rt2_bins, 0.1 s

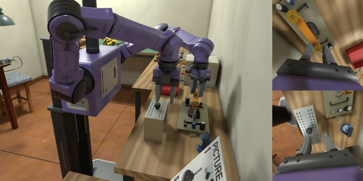R 414 -150 982, 0 0 -100, 100 -3 0, 43. L 536 73 927, 0 0 -100, -72 69 0, 36. Base. Camera 492 -858 1329, -24 88 -41, 96 27 1

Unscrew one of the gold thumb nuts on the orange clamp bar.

0 128 128 128 128 128 128 139 128 128 127 128 128 85 158 128 128 128
